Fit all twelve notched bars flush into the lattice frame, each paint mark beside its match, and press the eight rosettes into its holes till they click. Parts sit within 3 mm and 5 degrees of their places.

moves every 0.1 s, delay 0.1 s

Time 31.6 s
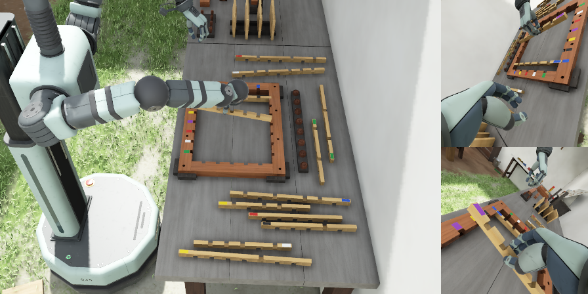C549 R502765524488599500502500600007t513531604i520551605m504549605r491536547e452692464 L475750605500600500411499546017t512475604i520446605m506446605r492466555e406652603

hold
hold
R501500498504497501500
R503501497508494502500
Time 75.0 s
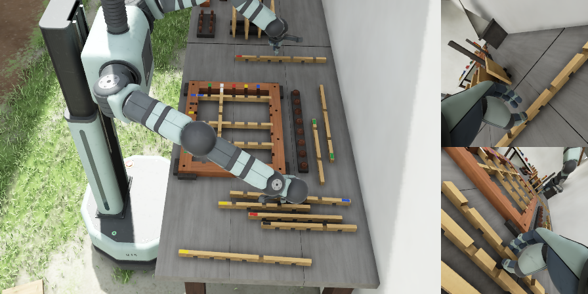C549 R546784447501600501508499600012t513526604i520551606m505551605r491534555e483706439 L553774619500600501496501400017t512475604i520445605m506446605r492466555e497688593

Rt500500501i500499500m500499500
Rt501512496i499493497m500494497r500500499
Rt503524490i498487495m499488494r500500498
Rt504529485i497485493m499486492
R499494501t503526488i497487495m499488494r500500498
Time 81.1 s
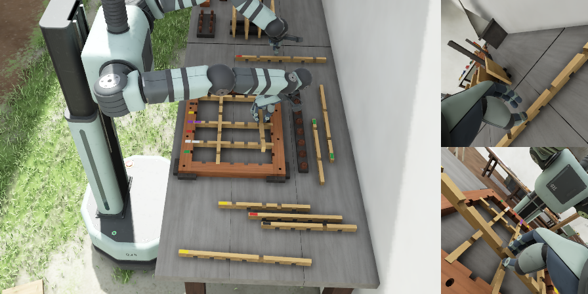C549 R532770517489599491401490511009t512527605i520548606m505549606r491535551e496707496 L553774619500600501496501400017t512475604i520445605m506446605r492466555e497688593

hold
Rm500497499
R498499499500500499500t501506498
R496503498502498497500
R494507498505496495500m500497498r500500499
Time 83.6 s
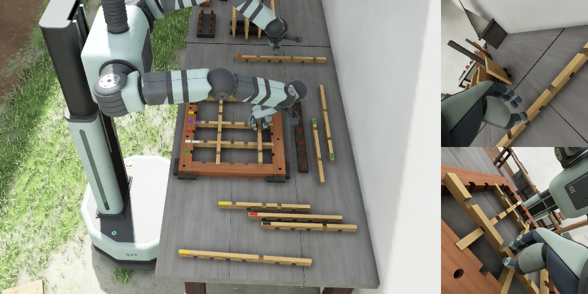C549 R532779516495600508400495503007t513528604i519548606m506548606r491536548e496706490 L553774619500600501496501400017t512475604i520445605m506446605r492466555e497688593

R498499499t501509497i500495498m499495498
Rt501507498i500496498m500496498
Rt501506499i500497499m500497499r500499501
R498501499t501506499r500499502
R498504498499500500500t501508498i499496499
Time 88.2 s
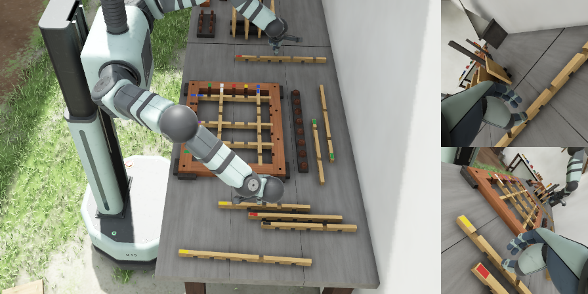C549 R526774439500600500502500600017t513525605i520555606m506554605r491534555e472686432 L553774618500600501496501400017t512475604i520445605m506446605r492466555e497689593

R498499501500500500500
hold
R499499501
hold
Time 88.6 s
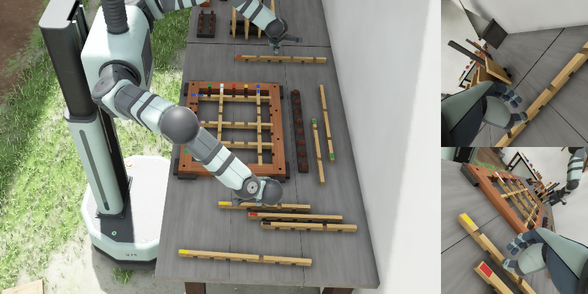C549 R526775439500600500503500600017t513525605i520555606m506554605r491534555e472687432 L553774618500600501496501400017t512475604i520445605m506446605r492466555e497688593

hold
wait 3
R499498503
Re499501499
hold
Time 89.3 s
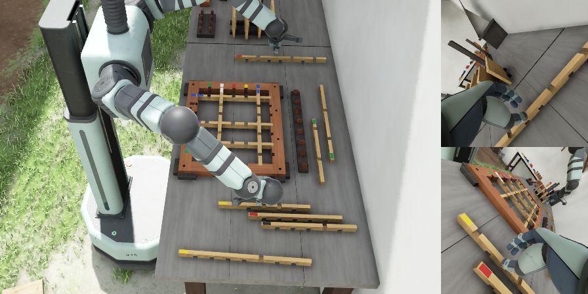C549 R526775439500600500503500600017t513525605i520555606m506554605r491534555e472687432 L553774618500600501496501400017t512475604i520445605m506446605r492466555e497688593

R499499501
hold
R499500501
R498505501
R498511501501501500500
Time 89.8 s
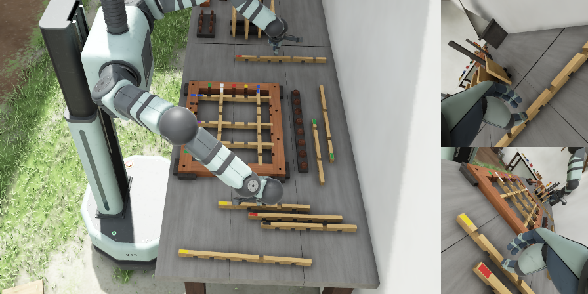C549 R526775439500600500503500600017t513525605i520555606m506554605r491534555e472687432 L553774618500600501496501400017t512475604i520445605m506446605r492466555e497689593

R498515500
R498515500
R498512500
R499509501
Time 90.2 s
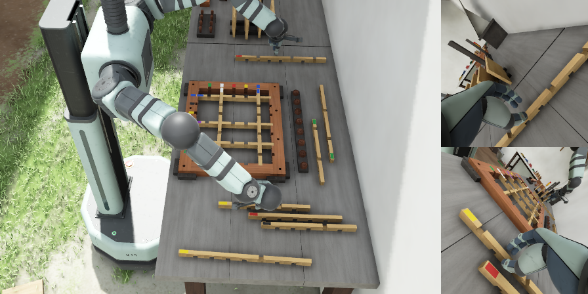C549 R526782439500600501503499600017t513525605i520555606m506554605r491534555e473692431 L553774618500600501496501400017t512475604i520445605m506446605r492466555e497689593

hold
hold
R499499501
hold
hold
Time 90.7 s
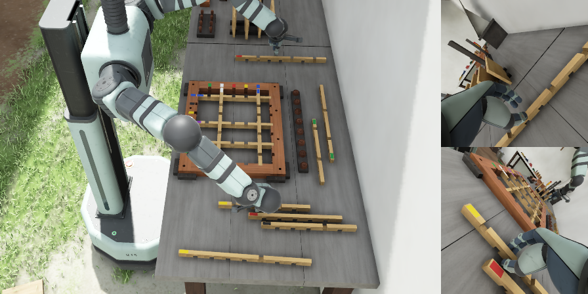C549 R526784439500600501503499600017t513525605i520555606m506554605r491534555e473693431 L553774618500600501496501400017t512475604i520445605m506446605r492466555e497689593

hold
Rt500504500i499495500m499496500
Rt500504499i499496499m499498499
Rt501515495i499491497m499492497r500500498
Rt500502500i500497500m500498500r501500500
Rt500506498i500496499m500497499
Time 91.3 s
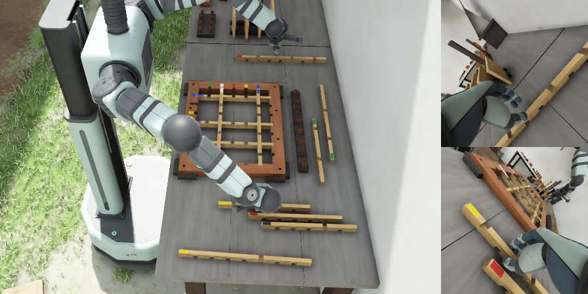C549 R526784439500600501503499600009t513529604i520550605m505551605r491534555e473693431 L553774618500600501496501400017t512475604i520445605m506446605r492466555e497689593

Rt502518493i498490496m500492496r500500499
Rt504531484i497484492m499486492r499500497
hold
R499494501t505530484i497484493m499486493r500500498
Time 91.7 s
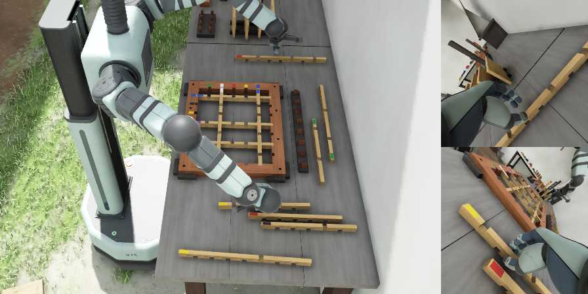C549 R526784439500600501503499600006t512530603i520549605m504550604r492534553e473693431 L553774618500600501496501400017t512475604i520445605m506446605r492466555e497689593

R499486501r500500498
R498475501r500500498
R498465502t504528485m503488494r500500498
R496463512t503527487i499484493m503490495r500500498
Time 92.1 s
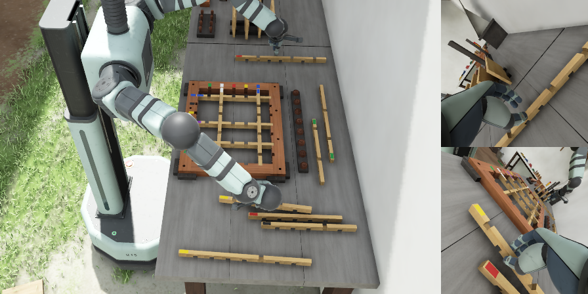C549 R526777439500600501504499600006t514531603i518550605m501547603r491534551e471687431 L553774618500600501496501400017t512475604i520445605m506446605r492466555e497689593

R492468530500500501500t502525487m503491495r500501498
R489478546500500502500t501524489i499485494r500501498
R487489555500500502500t501522490m501492496e499476515
R486497558500500502500t500521490i500487494r500501499e502482515
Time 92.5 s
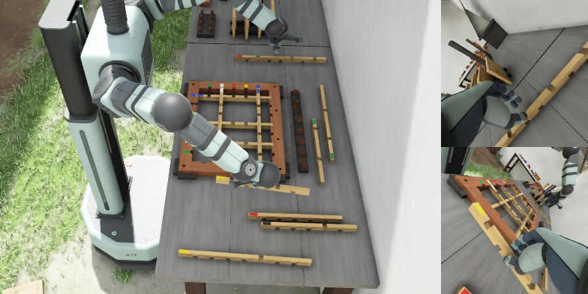C549 R523766453498600501504499600006t514531603i518550605m505549604r491535548e468674437 L553774619500600501496501400017t512475604i520445605m506446605r492466555e497689593

R486499559500499502500t500520491i500487495r500501499e505486517
R486499559500499502500m499492496e508489519
R486499559500500502500t501520492i498489496r500501499e509491519
R486499559500500502500
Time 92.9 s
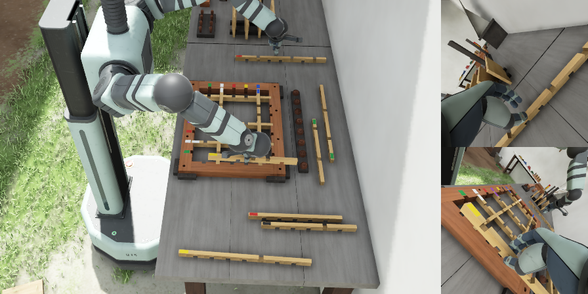C549 R517765477495600501503499600006t512530603i520549605m505550604r491536547e470668444 L553774619500600501496501400017t512475604i520445605m506446605r492466555e497689593

R487499558500500502500
R487499558500500502500
R486500559500500502500
R486500558500500502500
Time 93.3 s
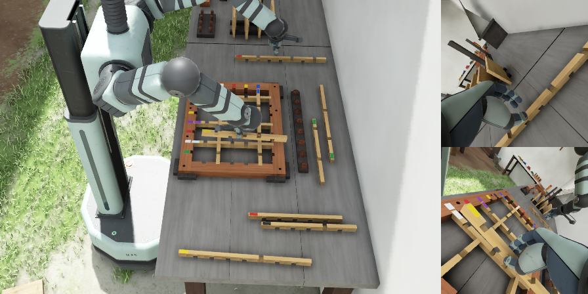C549 R512765499492600501504499600007t512530604i519549605m504550604r491536547e474666452 L553774619500600501496501400017t512475604i520445605m506446605r492466555e497689593

R487499557
R488499552501500501500
R489499545501500501500
R491499535500500501500
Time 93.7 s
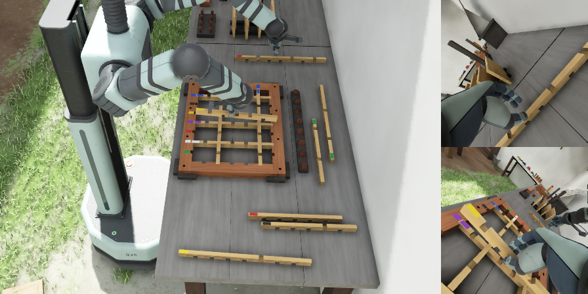C549 R506765523490599501503499600007t512530604i519549605m504550604r491536547e479665464 L553774619500600501496501400017t512475604i520445605m506446605r492466555e497689593

R494499525500500501500
R497499515
hold
hold
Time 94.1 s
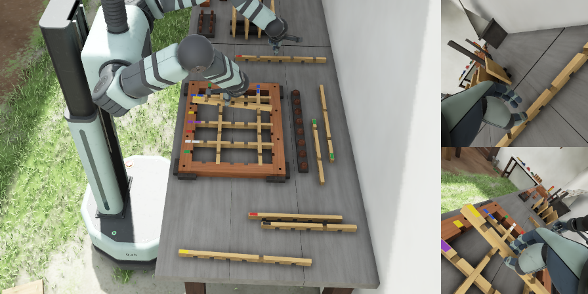C549 R504765535488599501503499600007t512530604i519549605m504550604r491536547e481665472 L553774619500600501496501400017t512475604i520445605m506446605r492466555e497688593

hold
hold
hold
hold
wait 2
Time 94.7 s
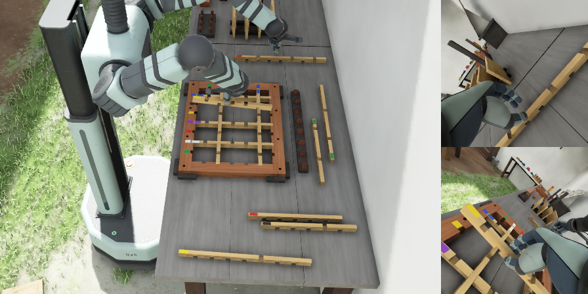C549 R504765535488599501504499600007t512530604i519549605m504550604r491536547e481665472 L553774619500600501496501400017t512475604i520445605m506446605r492466555e497688593

R499500499
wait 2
R499499499
hold
R500500500504499501500
R503502500510498504500
R505504499511497505500
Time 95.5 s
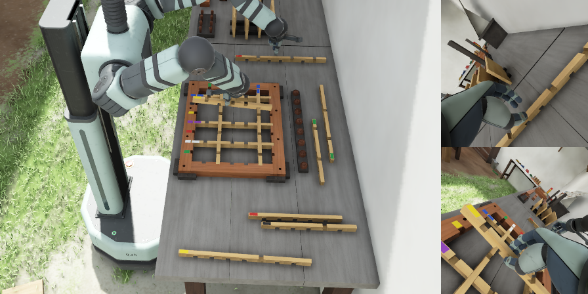C549 R504765535487599505503495600007t512530604i519549605m504550604r491536547e482666471 L553774619500600501496501400017t512475604i520445605m506446605r492466555e497688593

R503505499
R500507500502498500500
R498511501
R499511500
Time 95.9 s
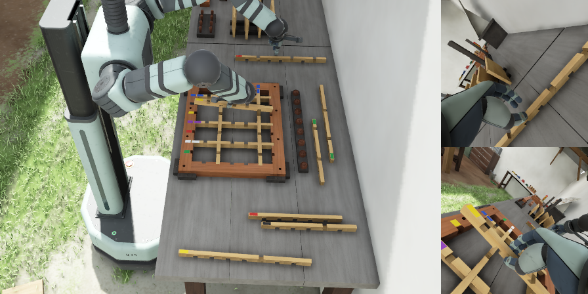C549 R505769535483598513500487599007t512530604i519549605m504550604r491536547e486674467 L553774619500600501496501400017t512475604i520445605m506446605r492466555e497688593

R499506500500501500500
R499502499500503500500
R498501500500504500500
R499501499499504500500
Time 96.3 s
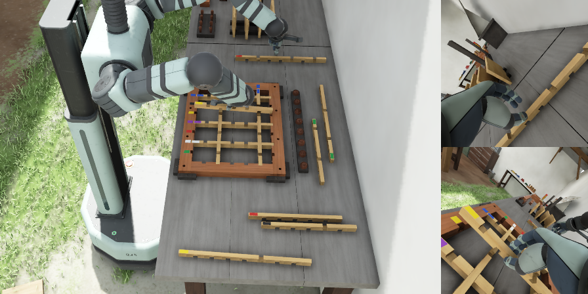C549 R505771534483598513502487599007t512530604i519549605m504550604r491536547e486675467 L553774619500600501496501400017t512475604i520445605m506446605r492466555e497688593

R499500499500504500500
R499500499500504500500e500503495
R499500500500504500500
R499500500500504500500
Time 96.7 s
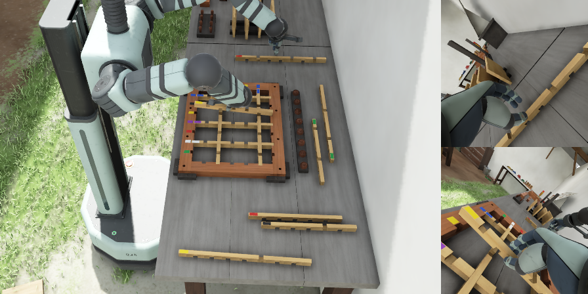C549 R505772534484598514509488599007t512530604i519549605m504550604r491536547e486675465 L553774619500600501496501400017t512475604i520445605m506446605r492466555e497689593

R499500500500504500500t503519492
R499500500500504499500
R499500499500504499500
R499499499500503500500
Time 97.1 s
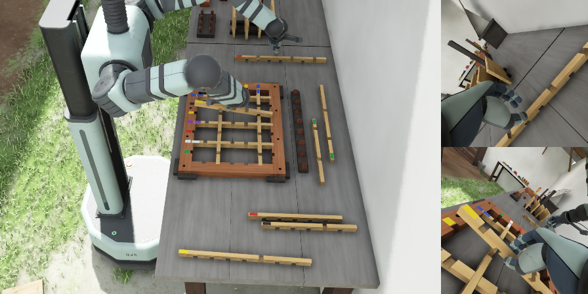C549 R505772534485598515514487598007t511530604i519549605m504550604r491536547e485675465 L553774619500600501496501400017t512475604i520445605m506446605r492466555e497688593

hold
hold
hold
R499503502497497498500
R499506503495495496500
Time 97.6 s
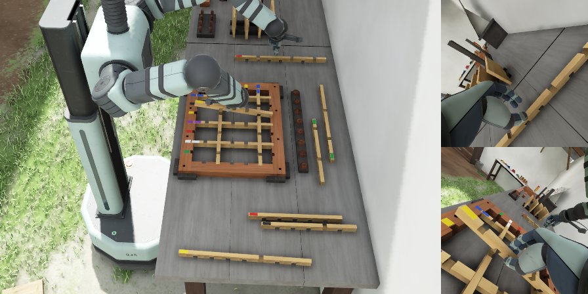C549 R505772534485598515516488598007t511530604i519549605m504550604r491536547e485675464 L553774619500600501496501400017t512475604i520445605m506446605r492466555e497689593

R498508503496495493500
R497509502498496491500
R497509501499497491500
R498507500500499493500
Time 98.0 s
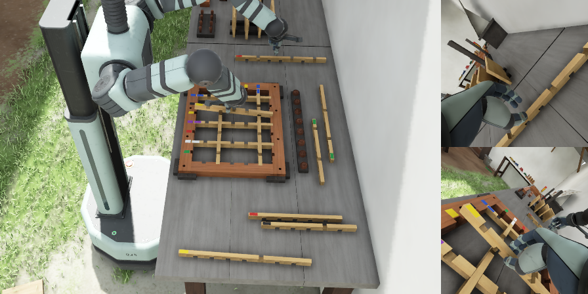C549 R505776535494599509508492599007t512530604i519549605m504550604r491536547e486674470 L553774619500600501496501400017t512475604i520445605m506446605r492466555e497689593

R498505500500500495500
R498503500500500496500
R499502499
R499501498500499499500
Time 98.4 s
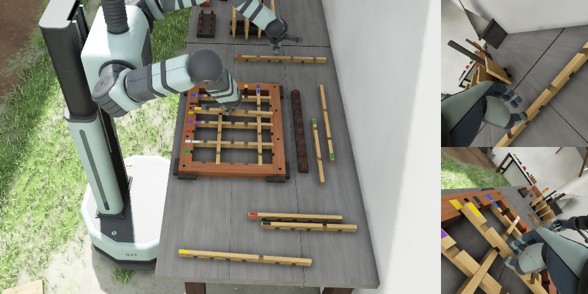C549 R505778535501600509507491599007t512530604i519549605m504549604r491536547e487674470 L553774619500600501496501400017t512475604i520445605m506446605r492466555e497689593

R499501497500498499500
R499501497500498499500
R499501498500498499500
R499501497
